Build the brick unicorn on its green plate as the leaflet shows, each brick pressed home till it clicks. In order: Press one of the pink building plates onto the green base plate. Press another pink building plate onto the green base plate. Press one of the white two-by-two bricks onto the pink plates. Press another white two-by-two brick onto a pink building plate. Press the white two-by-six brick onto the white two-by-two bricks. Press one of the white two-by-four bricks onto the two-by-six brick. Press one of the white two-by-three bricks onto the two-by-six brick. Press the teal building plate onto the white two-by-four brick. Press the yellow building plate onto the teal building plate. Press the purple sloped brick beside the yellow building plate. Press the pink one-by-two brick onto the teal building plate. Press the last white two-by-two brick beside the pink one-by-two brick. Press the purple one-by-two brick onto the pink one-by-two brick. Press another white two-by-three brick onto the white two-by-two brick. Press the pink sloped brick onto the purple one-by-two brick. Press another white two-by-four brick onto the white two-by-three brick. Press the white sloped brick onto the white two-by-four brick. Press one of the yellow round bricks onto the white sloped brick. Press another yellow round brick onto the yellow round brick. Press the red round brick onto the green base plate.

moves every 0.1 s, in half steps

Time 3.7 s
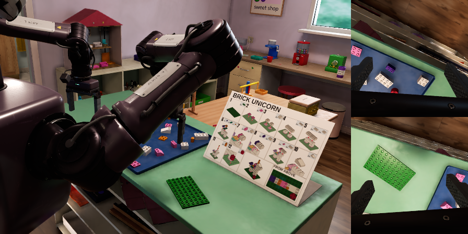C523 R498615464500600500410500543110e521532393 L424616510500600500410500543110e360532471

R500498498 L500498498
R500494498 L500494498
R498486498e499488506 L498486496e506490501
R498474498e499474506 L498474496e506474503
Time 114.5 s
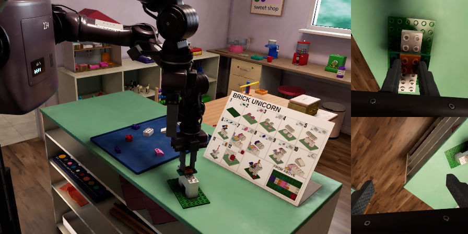C523 R504576404500600500504500600110e449494355 L519646471500600501594500535024e475547523

hold
hold
L498500500500500500514
hold
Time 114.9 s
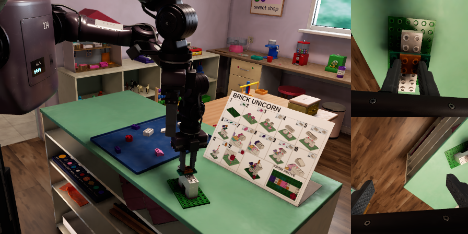C523 R504576404500600500504500600110e449493355 L519646471500600501594500535024e475547523

L498498500
hold
hold
L496496502
hold
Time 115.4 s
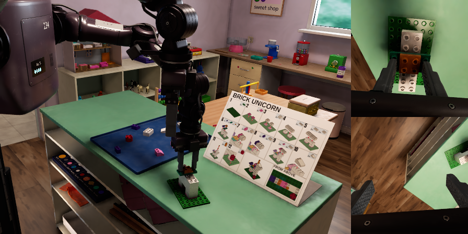C523 R504576404500600500504500600110e449493355 L519646471500600501594500535038e475547523

L496496502
L491482511498504500500
L485468528498510500500
L471470556500514500500
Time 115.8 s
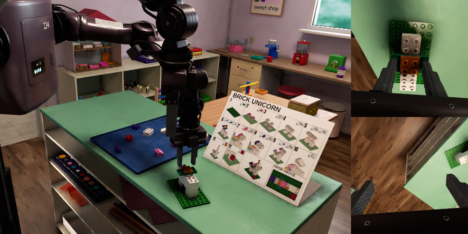C523 R504576404500600500504500600110e449493355 L518643474500600500595500532038e474545527

L458482582500516500500
L451494595500518500500e460486584
L450502597500518500500e454484580
L452506597500518500500
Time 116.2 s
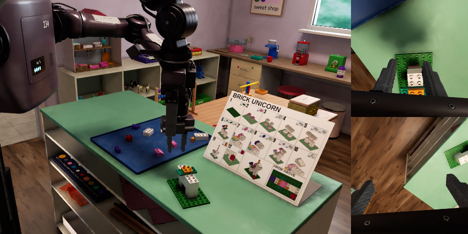C523 R504576405500600500504500600110e449493355 L510640491500600500598500521038e465542546

L453510594500518500500
L451510593500518500500
L451508593500518500500
L451510595502518500500
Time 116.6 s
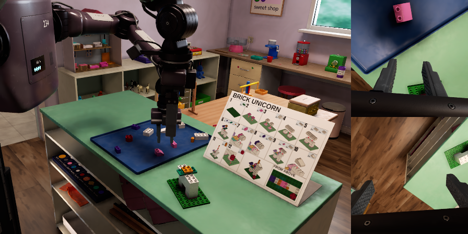C523 R504576405500600500504500600110e449493355 L498643514500600500600500505038e451540562

L453510593502518500500
L451510593500518502500
L451510593500518500500
L453510593500518500500
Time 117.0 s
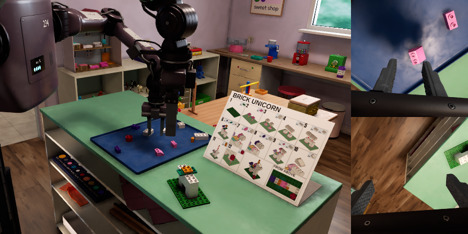C523 R504576405500600500504500600110e449493355 L487646535500600500600500492038e434540572

L451508593500518500500
L453508593500518500500
L451510593502518500500
L451510593502518500500
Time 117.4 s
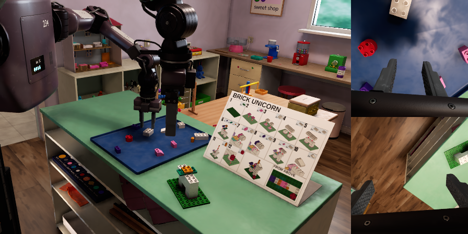C523 R504576405500600500504500600110e449493355 L477648556500600500598500478038e418539577

L453510593500518500500
L453512593500518500500e454502506
L453516591500518500500e460504503
L456518584502518500500e472502501
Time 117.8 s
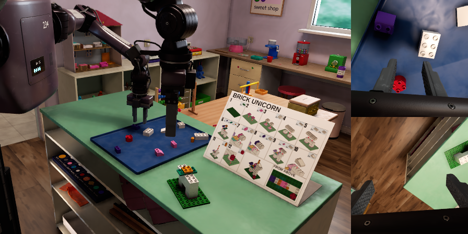C523 R504576405500600500504500600110e449493355 L467651576500600499594500465038e406539578

L463520575502518500500e488500499
L470524554500518500500e502500500
L482524531500516500500e512502499
L493514511502510500500e512502499
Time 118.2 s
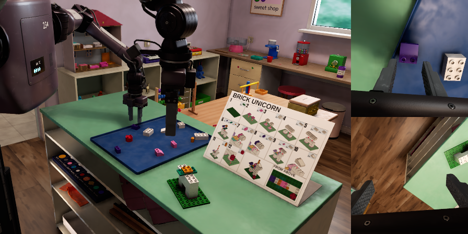C523 R504576405500600500504500600110e449493355 L461657589500600500588500453038e404539578

Le508502499
L498498498
hold
hold
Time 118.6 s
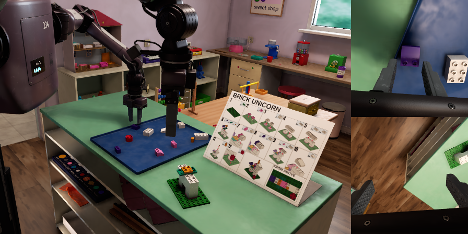C523 R504576405500600500504500600110e449493355 L460657589500600500587500452038e405539578

hold
L498498496
hold
hold
hold
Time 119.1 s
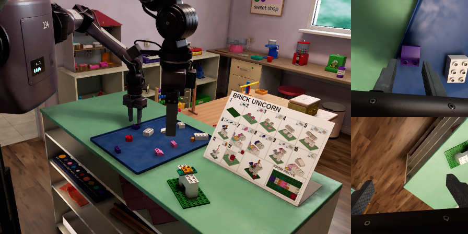C523 R504576405500600500504500600110e449493355 L460657589500600500588500452038e405539578

L498510496
L500522496
L500526498
L500520498
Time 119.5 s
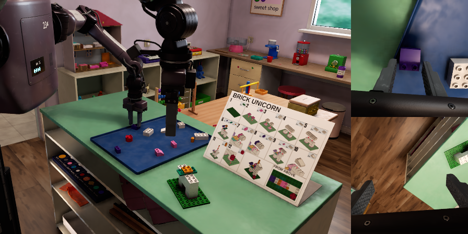C523 R504576405500600500504500600110e449493355 L460662589500600500588500452038e408539578

L498510498
hold
hold
hold
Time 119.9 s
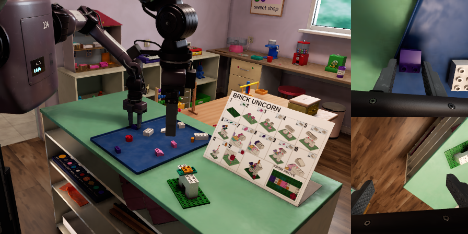C523 R504576405500600500504500600110e449493355 L460663589500600500588500452038e409540578

L498498498500500498462
hold
L498498498
hold
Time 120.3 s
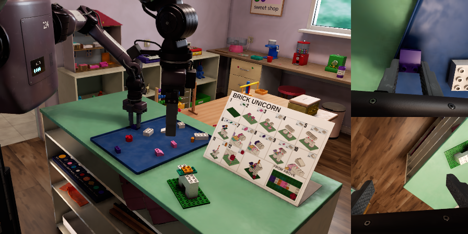C523 R504576405500600500504500600110e449493355 L460663589500600500588500452030e408540578

hold
hold
L498492498
L498470498
L501448490500498500500
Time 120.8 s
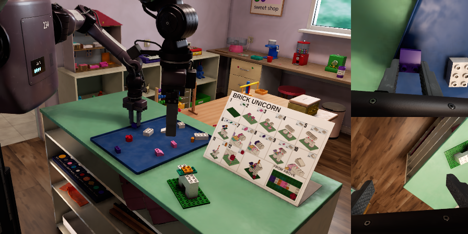C523 R504576405500600500504500600110e449493355 L461659589501600500588500452030e406539578

L517450458500490500500
L535462423500482500500
L545472406500480502500
L548476401500480502500
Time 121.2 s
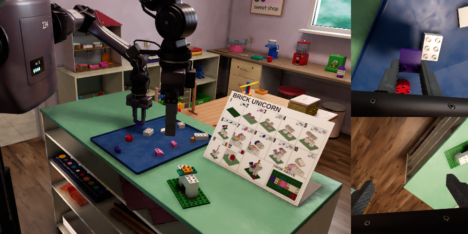C523 R504576405500600500504500600110e449493355 L469651573500600501593500464030e407539578

L548478401498480500500
L544480404498480500500
L542482404500480500500e571502489
L544482402500480500500
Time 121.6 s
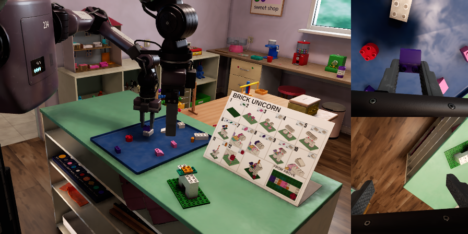C523 R504576405500600500504500600110e449493355 L479647552500600500598500478030e419540577

L546484402500480500500
L546488402500480500500
L546488402500480500500
L544490402500478500500e585502457
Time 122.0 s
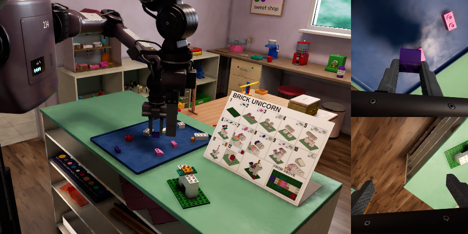C523 R504576405500600500504500600110e449493355 L490645530500600500600500493030e436541571

L544492404500478498500
L546492404500480498500
L544494402500480500500
L546496400500480500500
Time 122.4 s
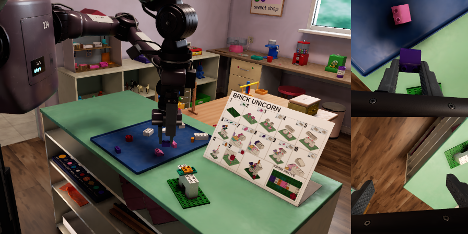C523 R504576405500600500504500600110e449493355 L501644509500600500600500509030e453542559

L546498402500480500500
L544498404500480500500
L541498410500480500500e554512419
L538498417500480498500e547508422
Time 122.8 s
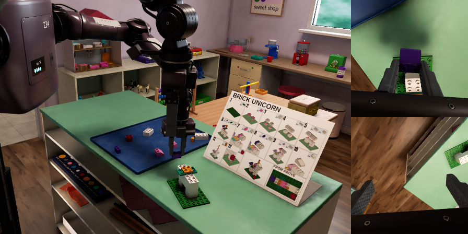C523 R504576405500600500504500600110e449493355 L511644489499600500597500524030e467546543

L528498436500480498500e533506438
L519498455500480498500
L509498477
hold
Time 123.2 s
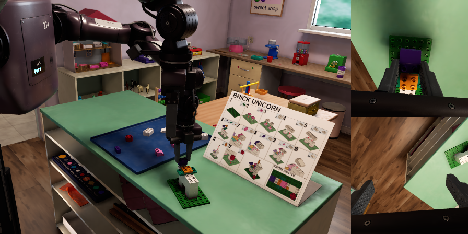C523 R504576404500600500504500600110e449493355 L515644480500600501594500535030e472547533

L498498502498500500500
hold
hold
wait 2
L498498502
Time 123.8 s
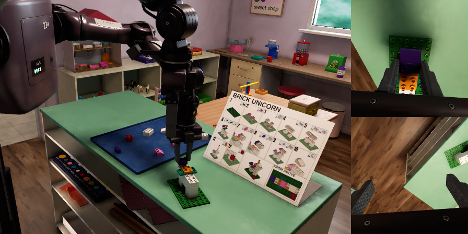C523 R504576404500600500504500600110e449493355 L515644480500600500594500535030e471547533

hold
hold
hold
L498500500
L498504500500498500500
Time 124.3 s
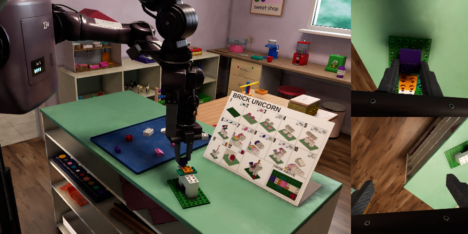C523 R504576404500600500504500600110e449493355 L516644481500600500594500535030e471547534

hold
L498502500
L498502500
hold
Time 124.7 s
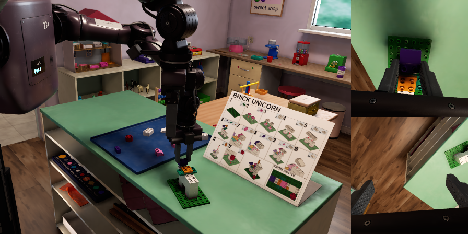C523 R504576404500600500504500600110e449493355 L516645481500600500593500536030e471548533

hold
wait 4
L496498499
L496500499
L498506498
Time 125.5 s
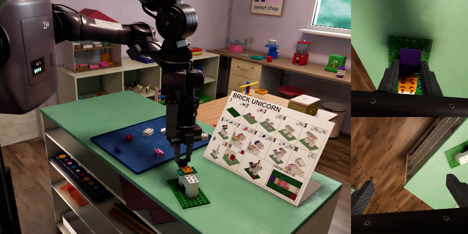C523 R504576404500600500504500600110e449493355 L516646481500600500593500536030e471548533

L498510500
L496510500
L496510500
L496508500
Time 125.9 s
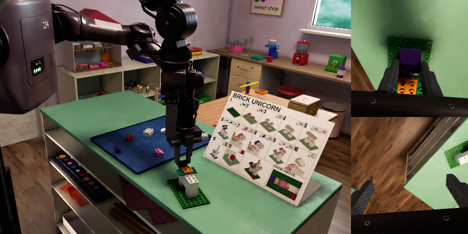C523 R504576404500600500504500600110e449493355 L516647481500600500593500536030e472548533

hold
L496504500
L496500500
hold
hold
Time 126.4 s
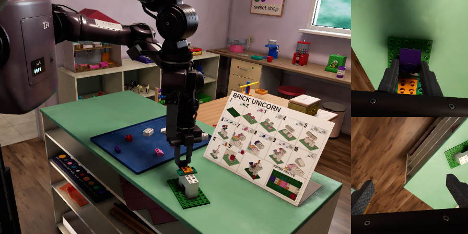C523 R504576404500600500504500600110e449493355 L516647481500600500593500536030e472548533

hold
L496500500500502500514
hold
L498500500500500500500
hold
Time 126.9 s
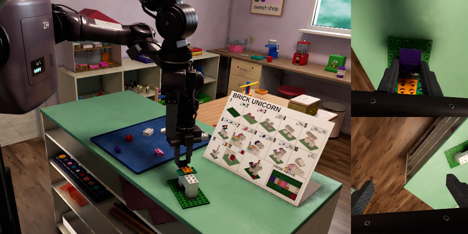C523 R504576404500600500504500600110e449493355 L515647481500600500594500535037e472548533

hold
hold
L498486502500504500500
L497466506502510500500
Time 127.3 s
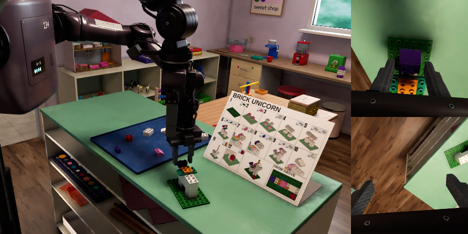C523 R504576404500600500504500600110e449493355 L515647481500600500594500535044e472548533

L493460523504518501500
L488472546506528501500
L486486564506536501500
L487498572506538501500
